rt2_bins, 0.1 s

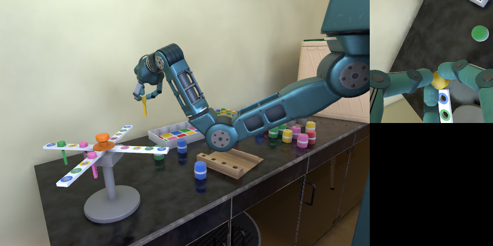R 550 385 302, 62 11 -78, -76 -14 -63, 12, tips 0 -7 146, 16 9 151, -16 9 151. Base. Camera -291 598 475, 87 -39 -32, -42 -91 -4

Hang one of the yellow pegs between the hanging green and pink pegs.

0 118 148 130 127 128 136 255 128 128 128 128 128 128 128 128 128 128 128 128
